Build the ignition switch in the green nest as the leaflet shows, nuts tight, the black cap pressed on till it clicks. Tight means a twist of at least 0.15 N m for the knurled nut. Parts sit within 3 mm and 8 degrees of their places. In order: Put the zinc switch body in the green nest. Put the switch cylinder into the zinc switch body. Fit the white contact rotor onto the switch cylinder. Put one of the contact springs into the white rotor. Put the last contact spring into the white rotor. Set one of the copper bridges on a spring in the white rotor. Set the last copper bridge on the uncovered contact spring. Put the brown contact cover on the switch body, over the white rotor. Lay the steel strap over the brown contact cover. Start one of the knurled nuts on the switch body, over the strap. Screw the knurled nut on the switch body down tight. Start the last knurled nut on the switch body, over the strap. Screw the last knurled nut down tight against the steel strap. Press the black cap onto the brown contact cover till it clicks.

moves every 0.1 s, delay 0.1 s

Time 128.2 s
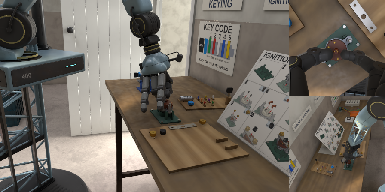C519 R524575460532594490459504409014t500480658i530624658m500517660r470625657e448410485

R499493500
Rr500503497
R500500499
hold
R503500496500498501500t500497500m500503500
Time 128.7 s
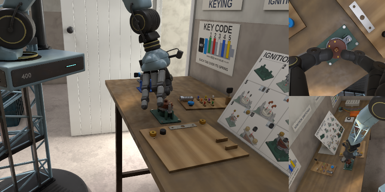C519 R524572461532594490460504409014t500480658i530624658m500517660r470622660e445409487

R507499488500495502500t500496500m500504500
R510500482499492504500
R511503481498488507500
R512506482498484508500
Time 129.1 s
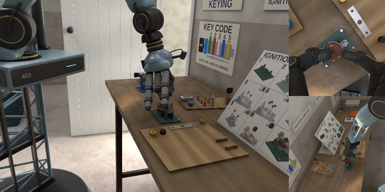C519 R526572457530595491464503407019t500478658i530624658m500520660r470622659e447409484

R512508481498483509500
R511507481499483508500
R511507483499483508500
R511508482499483508500
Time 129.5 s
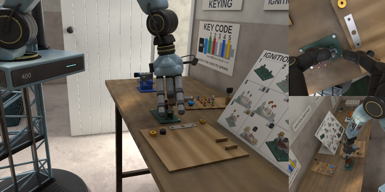C519 R531575448519598495489497401022t500476658i530624658m500521660r470622659e455414478

R511509481500483508500
R511509482501483508500
R510510483501483508500
R509512485501484507500
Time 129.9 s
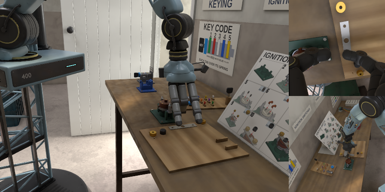C519 R534578442509600497512496401022t500476658i530624658m500521660r470622659e464420471

R508515488501488505500
R506513491501493503500
R502507496501497501500
hold
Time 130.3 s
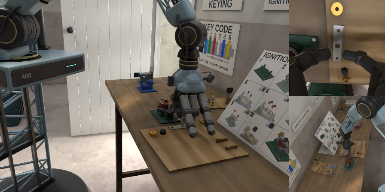C519 R538584435500600500533500405022t500476658i530624658m500521660r470622659e471426465

hold
hold
R500507500
R500513500
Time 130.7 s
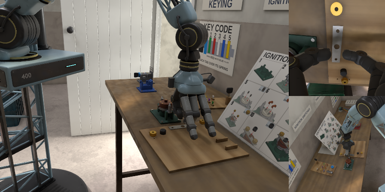C519 R538585435500600501533501406022t500476658i530624658m500521660r470622659e471426464

R500515500
R500512500
R500507499
hold
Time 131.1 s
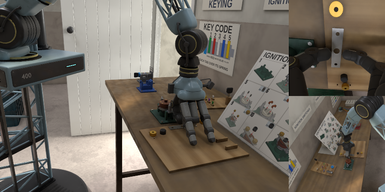C519 R538590435500600501533501406022t500476658i530624658m500521660r470622659e474429464

R500500500r500502498
hold
Rt500504500m500499500r500503497
Rt500506500m500495500r500503497
hold
Rt500504500m500495500
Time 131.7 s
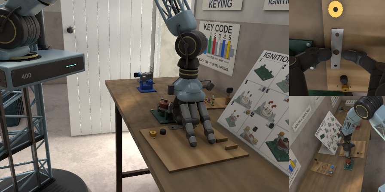C519 R538591435500600500533500406018t500479658i530624658m500520660r470622659e475430464

Rt500499500m500499500
Rt500500498m500497498r500502498
Rt500502498i500496503m500494497r500499501
Rt500503498i500491507m500494497r500494505
Rt500504498m500493497r500491507
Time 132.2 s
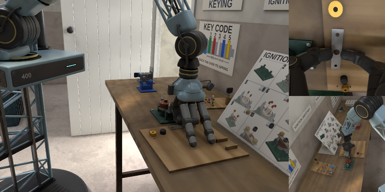C519 R538591435500600500533500406015t500480658i530622659m500517660r470621660e475430464

Rt500505498i500492506r500490508
Ri500492506
Ri500492506r500492506
Ri500492506r500491506
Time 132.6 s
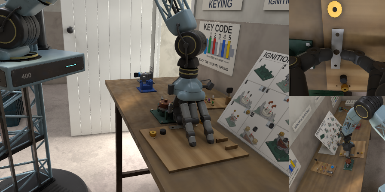C519 R538590435501600499533499406014t500480658i530617663m500517660r470617664e474430464

R499500501
R499492501i500492505r500492505
R499483502502501501500i500492505r500492505
R498475502501511501500i500492505r500492505
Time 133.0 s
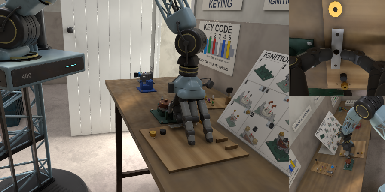C519 R538588435500600499533499406014t500480658i530610668m500517660r470610669e474429465

R498471504501522500500i500492505r500492505
R496473508500531500500i500492505r500492504
R494476510500536501500i500493504
R491480514500538501500
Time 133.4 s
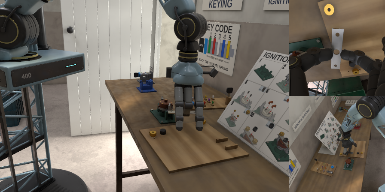C519 R537577437500600500499500400014t500480658i530601674m500517660r470600674e468423470

R490483517500538500500r500496502
R488489520499538500500
R487493522499538501500
R487496523499538501500
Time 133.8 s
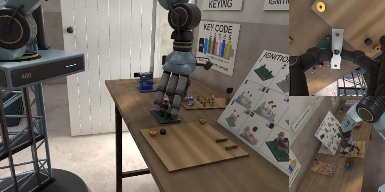C519 R532571445501600500446501416014t500480658i530598675m500517660r470596676e462419482

R486498522500538500500
R486500522500538500500
R487502521499535500500
R488505520499522501500
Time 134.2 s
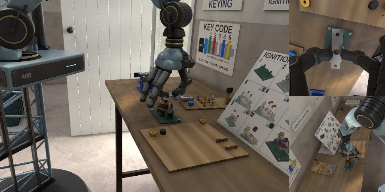C519 R527570455501600500409501458014t500480658i530598675m500517660r470595676e458418494

R491507516
R495505508
R498502503
hold
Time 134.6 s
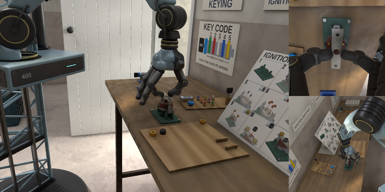C519 R524572460500600500405500470014t500480658i530598675m500517660r470595676e456419500

hold
R501504500502500497500
R501508501503500495500
hold
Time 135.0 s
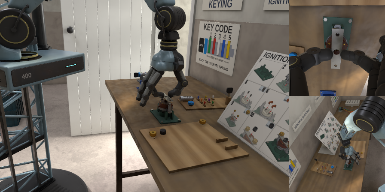C519 R524574461503600501405503470014t500480658i530598675m500517660r470595676e456418499

R499502500
R500500500500500499500
hold
hold
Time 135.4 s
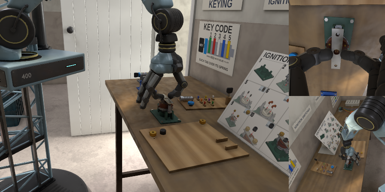C519 R524575461505600502405505470014t500480658i530598675m500517660r470595676e456418497

hold
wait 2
R500502500
R500504500
R499505499
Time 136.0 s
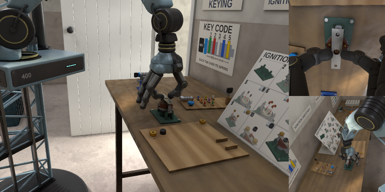C519 R524575461505600502405506470014t500480658i530598675m500517660r470595676e456418497

R499505499
R500506500
R500505500
R500503500
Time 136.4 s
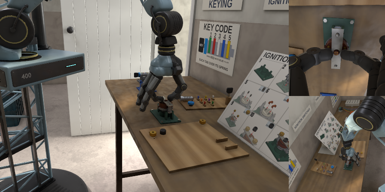C519 R524577461505600502405506470014t500480658i530598675m500517660r470595676e458419496

R500500500
hold
hold
hold
hold
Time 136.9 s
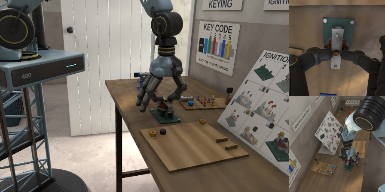C519 R524578461505600502405506470014t500480658i530598675m500517660r470595676e458419496

hold
Rt500503498m500496499r500499500
Rt500501500m500499500r500499500
R500499500t500499500m500501500r500501500
Rr500501500
R500500500t500498500m500502500
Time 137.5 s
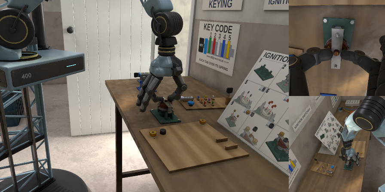C519 R524578461505600502405506470015t500479658i530598675m500517660r470596676e458419496

Rt500496500i500510494m500504500r500510494
Ri500516490r500517490
Rt500498499i500516490r500517490
Ri500512492r500513492
Rr500507495
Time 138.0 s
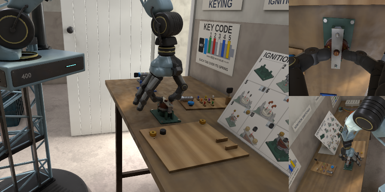C519 R524578461505600502405506470022t500476658i530611668m500521660r470610668e458419496

R500499500
R500498500
R500496500i500503498r500503498
R500491500i500505496r500505496
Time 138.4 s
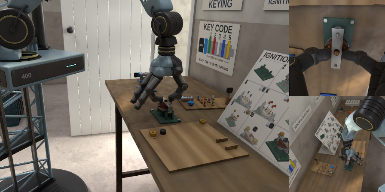C519 R524577461505600502405506470022t500476657i530617664m500521660r470616664e458419496

R500489500i500505495r500506495
R499492499i500504496r500505496
R499498499500501500500i500505496r500504497
R500500500i500503497r500502498
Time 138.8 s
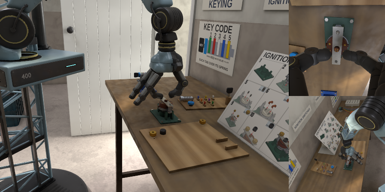C519 R524574461505600502405506470022t500476657i530619662m500521660r470622659e456417496

Ri500505496
R500496499500497499500r500501499
R499486495499491498500r500504496
R497479490498484496500
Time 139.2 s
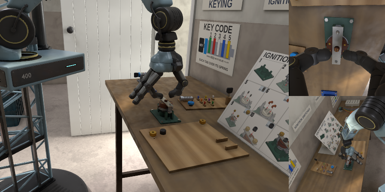C519 R524573461506600502405506469022t500476657i530624658m500521660r470621660e455417496

R494481483496474493500r500504496
R493488477495467491500r500504496
R493494476493467491500
R493497479492470491500
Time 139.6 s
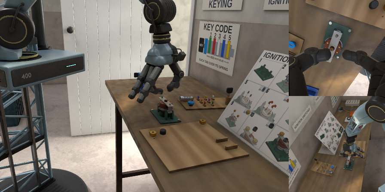C519 R522566454515599500422511438022t500476657i530625657m500521660r470622659e446409487

R494500482492473492500
R494501481492474494500
R494502481491474496500
R495503480490472498500
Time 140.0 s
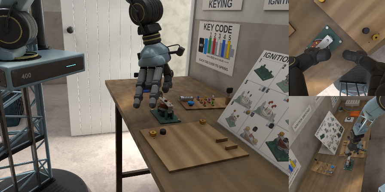C519 R520566445526597496455508411022t500476657i530625657m500521660r470622659e440405474

R494504477489468500500
R494507474489465503500
R493508472490463506500
R494510472491461509500
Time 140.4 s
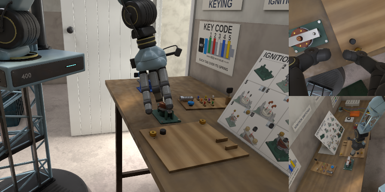C519 R517567436528596493500493400022t500476657i530625657m500521660r470622659e439405464

R494512472494461513500
R495515474496462515500
R496518475499462515500
R496519478500464513500
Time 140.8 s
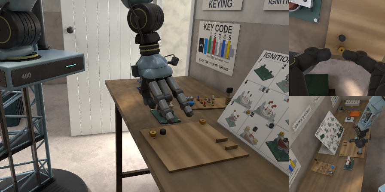C519 R514572426516599496549488414022t500476657i530625657m500521660r470622659e445409454

R497521484501472509500
R498520491501482505500
R499512496501491502500
hold
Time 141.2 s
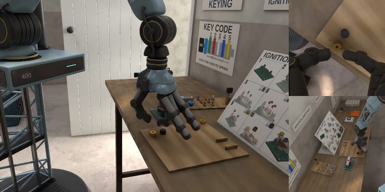C519 R512581418500600500585500448022t500476657i530625657m500521660r470622659e454416443

hold
R500500501499501500500
hold
hold
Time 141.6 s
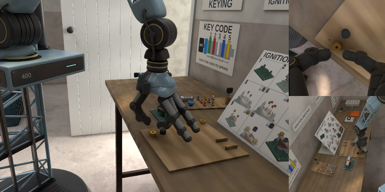C519 R512582417500600500587500450022t500476657i530625657m500521660r470622659e454417442

R500506500
R500513499
R500515500
R500511500
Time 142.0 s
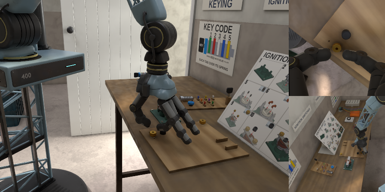C519 R512584417500600500586500450022t500476657i530625657m500521660r470622659e456418442

R499506500
hold
hold
hold
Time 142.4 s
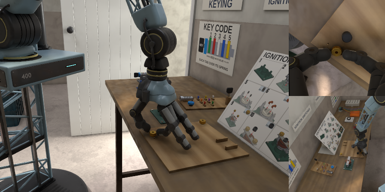C519 R512588417500600500586500450022t500476657i530625657m500521660r470622659e458420441

Rt500503500m500497500r500503497
Rt500505500m500496500
Rm500496500
Rt500504500m500496500r500503497
Rt500503500m500496500
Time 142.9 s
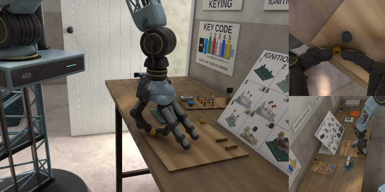C519 R512588417500600500586500450015t500480658i530625657m500518660r470621660e458420441

Rt500499499m500498499
Rt500501499i500497503m500496498r500501499
Rt500502498i500493506m500494496r500496503
Ri500493506r500493505
Rt500504498i500492506m500493497r500493506
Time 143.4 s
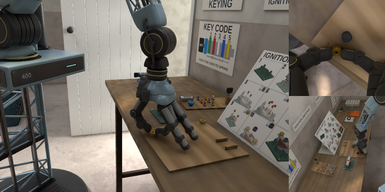C519 R512588417500600500586500450014t500480658i530622659m500517660r470618662e458420441

Ri500492506r500496503
Ri500492506r500498501
Ri500492505
R500494500i500492505r500498501
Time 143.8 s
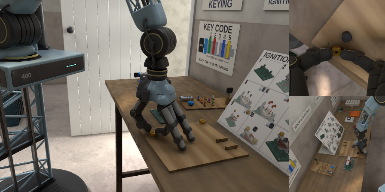C519 R512588417500600500586500450014t500479658i530612668m500517660r470609669e458420441

R500483500i500493504r500495503
R501474503500492500500i500492504r500494503
R503469506501479500500
R505470511501467500500i500494503r500496502
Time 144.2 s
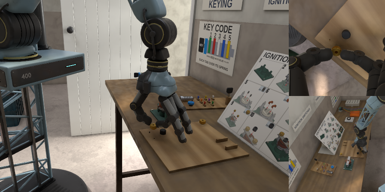C519 R512582418500600500588500453014t500479658i530604672m500517660r470605672e454416442

R507474516500461500500i500494503r500495502
R508480521500458500500
R510486525500458501500r500495502
R511491526501458501500r500496502
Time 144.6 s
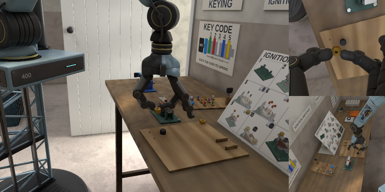C519 R516570425500600500599500513014t500479658i530596676m500517660r470598675e446411442

R512495529501458500500
R513497529501458500500
R512499529500459500500
R512500529501459500500
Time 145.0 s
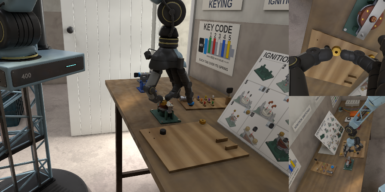C519 R521568437499600499573501568014t500479658i530595676m500517660r470595676e446412441

R512501530501458500500
R511503526501467499500
R509506523501482499500
R506507516
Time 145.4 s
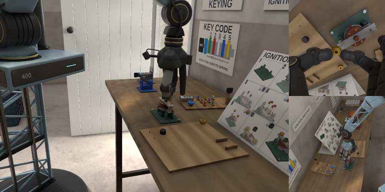C519 R526569449500600499529501596014t500479658i530595676m500517660r470595676e449414439

R503504508
hold
R499499500500500500500
hold
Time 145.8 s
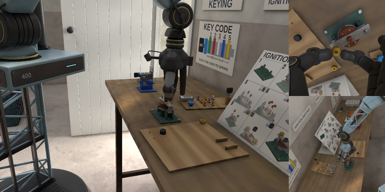C519 R528570452500600500527500596014t500479658i530595676m500517660r470595676e452415440

R500501499499500500500
R500504499497501501500
R500505499496501501500
hold
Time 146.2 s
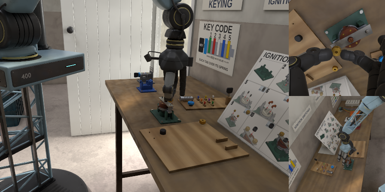C519 R528571452499600497527503596014t500479658i530595676m500517660r470595676e453416441

hold
hold
hold
R500501500
R500502500
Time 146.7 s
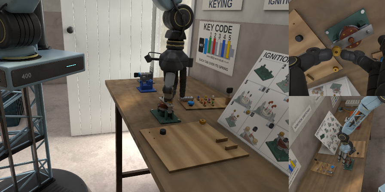C519 R528572452499600496528504596014t500479658i530595676m500517660r470595676e453416443

R500504500
R500504500499500500500
R499503500
R500500500500500500500
